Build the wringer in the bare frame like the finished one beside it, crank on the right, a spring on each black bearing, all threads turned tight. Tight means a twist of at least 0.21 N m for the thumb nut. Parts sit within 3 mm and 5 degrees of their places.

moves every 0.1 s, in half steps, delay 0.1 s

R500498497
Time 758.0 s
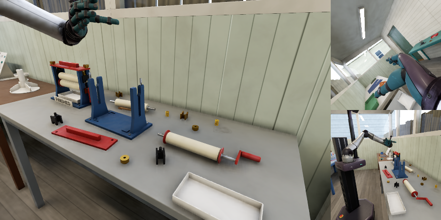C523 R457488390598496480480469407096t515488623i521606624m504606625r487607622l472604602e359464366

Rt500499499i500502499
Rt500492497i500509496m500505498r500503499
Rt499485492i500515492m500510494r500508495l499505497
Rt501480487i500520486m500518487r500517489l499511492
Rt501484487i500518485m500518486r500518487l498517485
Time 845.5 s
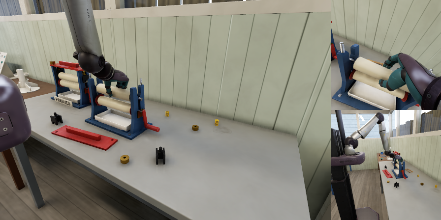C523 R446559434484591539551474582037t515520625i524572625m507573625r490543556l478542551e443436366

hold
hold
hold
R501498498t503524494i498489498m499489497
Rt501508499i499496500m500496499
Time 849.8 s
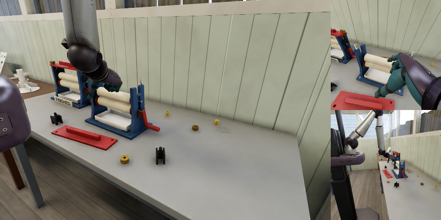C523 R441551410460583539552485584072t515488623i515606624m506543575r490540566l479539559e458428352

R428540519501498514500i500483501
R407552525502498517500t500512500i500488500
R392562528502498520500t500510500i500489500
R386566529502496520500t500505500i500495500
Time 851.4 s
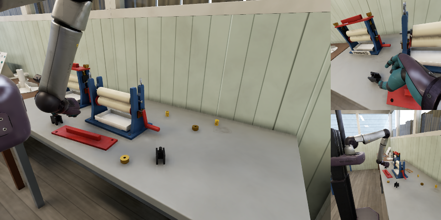C523 R388581425434565539550499586030t515516625i515578625m506543574r490541566l479539559e446470381

hold
hold
hold
R489510504
R477522510t500501500e474524510
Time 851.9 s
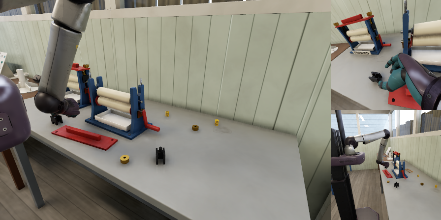C523 R388581425434564539550500586030t515516625i515578625m506543574r490541566l479539559e445471382

R466532516t500507499i500494499m500500499r500500499e466534514
R461536520t500503500i500497500m501500500r500499500e463538514
R464534519t501508499i501493499m500500499r500500499e467538512
R468530518t500499500i500501500m500500501r500500501e471534510
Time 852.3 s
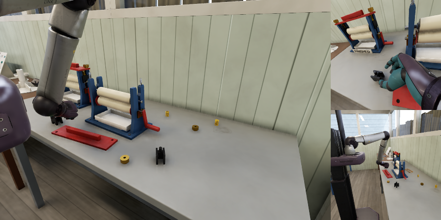C523 R383586428434564539550500586024t515520624i515575625m506543574r490540566l479539559e441476383

R478520511i500501500
Ri499502501
hold
hold
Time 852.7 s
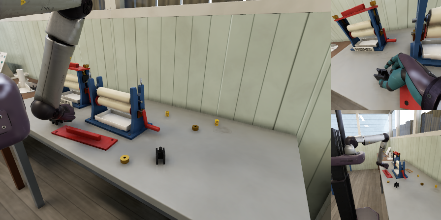C523 R379590430434564539550500586025t515519624i515575625m506543575r490540566l479539559e438480385

hold
Rt500505500i500494500
hold
Rt500505500i500494500
Rt500504500i500494500
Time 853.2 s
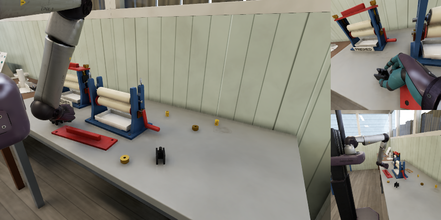C523 R379590431434564539550500586020t515522624i515571626m506543575r490540567l479539559e437480385

R500500497t500504500i500494500
Rt500504500i500496500
Rt500506499i501492498m500500499r500500499
Rt501513496i502485495m500500497r500500497l500500498
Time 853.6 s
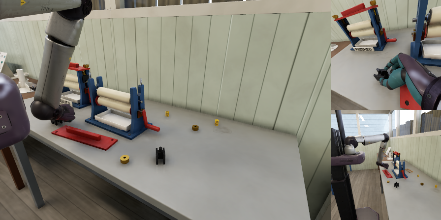C523 R379590431434564539550500586015t515525625i515567626m506543575r490540567l479539559e437480385

Rt501520494i503479493l501500497
R501498498i503481493m500500497r500500497
Rt501521494i503480493m500500497r500500497l501501497
Rm500500497r500500497
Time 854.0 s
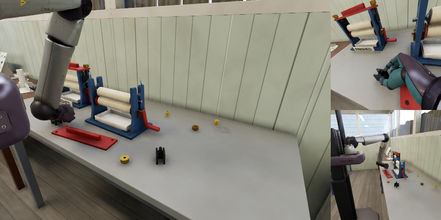C523 R379590431434564539550500586013t515526624i515564625m506543571r490540563l479539556e437480385

Rt502521494i503481494m500500497r500500497l500500498
Rm500500497r500500497l500500498
hold
Rm500500497r500501497l500501498
R500494497
R500474497
R501450498500504500500m500501498r499501499l500501499
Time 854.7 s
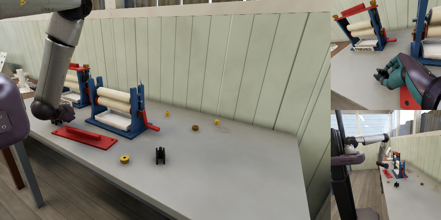C523 R379590431434564539550500586013t515526624i515565625m507544565r491541557l479541552e437480385

R503436500500514500500
R504438501500528500500
R503452503500538500500m500501499r500502499
R505466504500544500500
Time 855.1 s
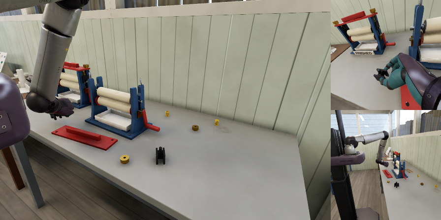C523 R379583431435564541554500584014t515526624i515565625m507545563r490542556l478542551e437473384

R506472505500548500500
R509470508500550500500
R514458511500550500500
R519446515500550500500
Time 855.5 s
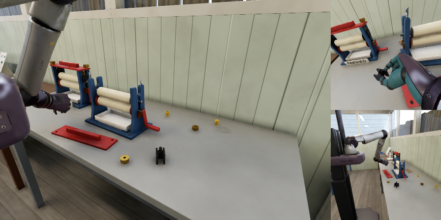C523 R380577433449564557575500566014t515526624i515565625m507545562r490543556l478542551e431471384

R525432517500550500500
R528420523500550500500
R533408526500550500500
R536398529501550498500
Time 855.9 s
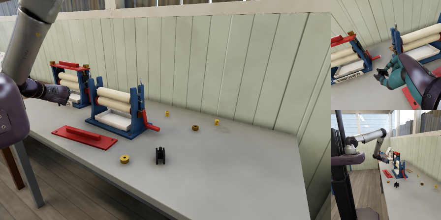C523 R385567437467564569590500543014t515526624i515565625m507545562r490543556l478542551e429466383

R540390530501550498500
R542386531500550500500
R546388529500550500500
R547394528500550500500
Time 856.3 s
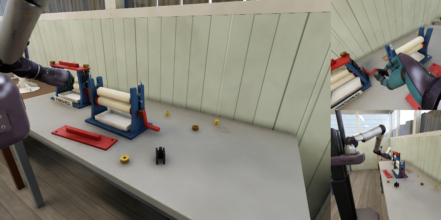C523 R392551442487564576599500517014t515526624i515565625m507545562r490543556l478542551e429457380

R551404523500550500500
R555416518500550500500
R558432511502550501500
R560444505503548500500
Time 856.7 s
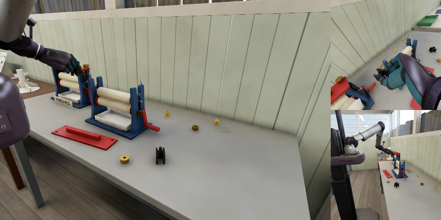C523 R399537446506564576600500493014t515526624i515565625m507545562r490543556l478542551e430451377

R562458499501548498500
R562474496500548500500
R555502496500542500500
R542532496500532500500
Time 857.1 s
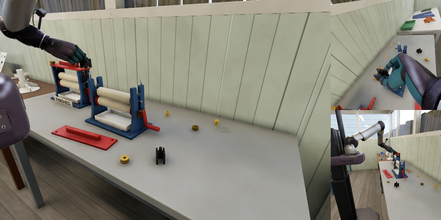C523 R411528447528564571593500463014t515526624i515565625m507545562r490543556l478542551e430450377

R527546496
R512546494
R505534497
R503524497
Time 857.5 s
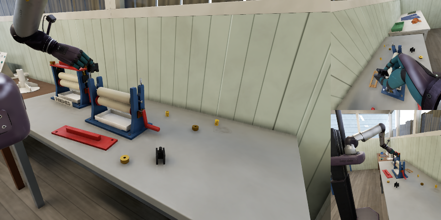C523 R417533447538564567587500451014t515526624i515565625m507545562r490543556l478542551e430455379

R501514498
hold
R501504496
R501500496
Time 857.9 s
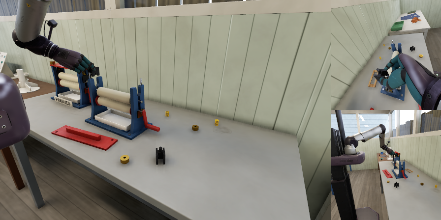C523 R417537447538564567587500451014t515526624i515565625m507545562r490543556l478542551e430457380

hold
hold
R503508497501502498500
R504518498503504497500
R504532498
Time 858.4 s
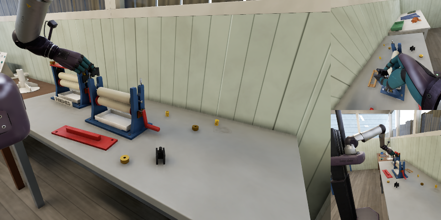C523 R417537447538564567587500450014t515526624i515565625m507545562r490543556l478542551e430458380

R501538498
R501550496
R500558497
R500562497
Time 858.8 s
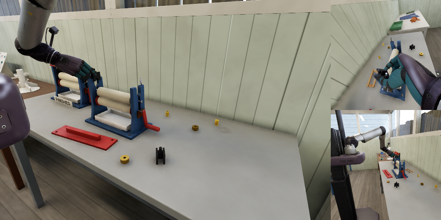C523 R417543447540563567586499449014t515526624i515565625m507545562r490543556l478542551e428462382

R500560497t501520494
R501550496
R503538497
R501522496
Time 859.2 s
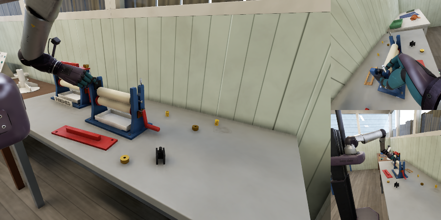C523 R417553447540563567586499449014t515526624i515565625m507545562r490543556l478542551e426469384

Re500516503
R500504497
hold
hold
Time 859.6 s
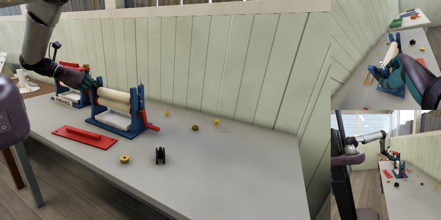C523 R417556447540563567586499449014t515526624i515565625m507545562r490543556l478542551e426471384

hold
Rt501510497i502489497
R498498499t500499500i500499500
Rt500498500i500502500
Rt500497500i500504500
Rt500494500i500508500m500500502r500499502l500499501
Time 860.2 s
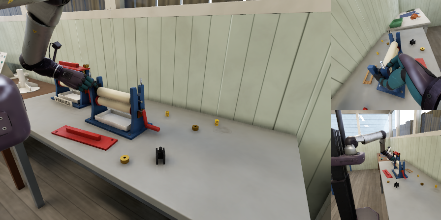C523 R417556447540563567586499449017t515524624i515567626m507545562r490543556l478542551e426472384

Rt500495500m500499506r500496504l500499503
Rt500498500i500504499r500499505l500499503
Rm500500506r500499503l501498505
Ri500501500m500500505r500501504l500500503
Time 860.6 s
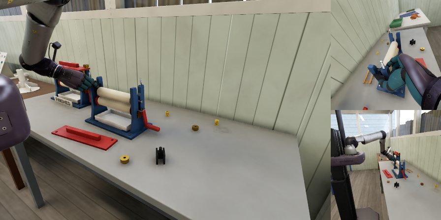C523 R417556447540563567586499449024t515519624i515573625m507544567r490541560l478541554e426472384

Rm500499505l500500503
R503498497r500500503
hold
Rr500500502l501500501
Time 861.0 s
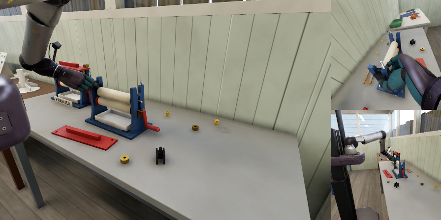C523 R417556447540563567586499449024t515520624i515573625m507543574r490541564l478540558e426472384

Rr500500502
Rr500499501
Rl500499501
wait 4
R491482480
R483468461t500495500i500505500
R481456438500498500500
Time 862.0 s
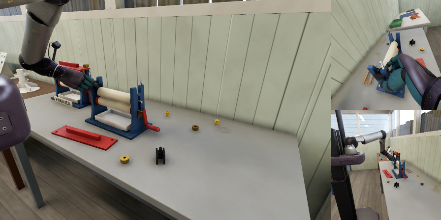C523 R416555446540563567586499449024t515520624i515574625m507543574r490540566l478539559e426471384

R490458423500496500500
R522480410500492500500
R556508402500488500500
R583530397500484500500
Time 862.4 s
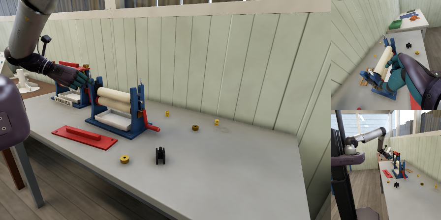C523 R416550434538563568588499452031t515515624i515578625m507543574r490540566l478539559e429464382

R597538396500484500500
R604540397499482502500e578482480
R607540399499480502500e579488479
R609538400499478502500
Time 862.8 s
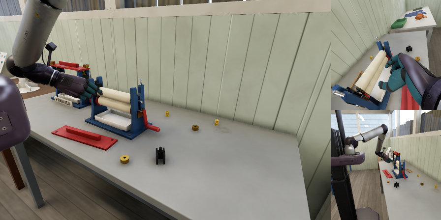C523 R429556420532563571591499459031t515515624i515578625m507543574r490540566l478539559e440459379

R611538402499478502500
R612538403497478500500
R614536404497478500500
R615536405498478499500
